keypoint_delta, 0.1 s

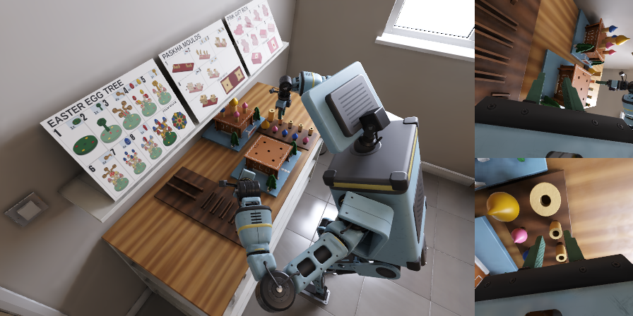R 251 932 1200, 1 100 -1, 50 1 87, 36. L 1 835 644, -14 66 74, 38 -66 65, 33. Base. Camera 1858, -1 74 68, 100 1 0

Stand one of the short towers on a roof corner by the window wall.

R500505500500500500500500500 L500500500
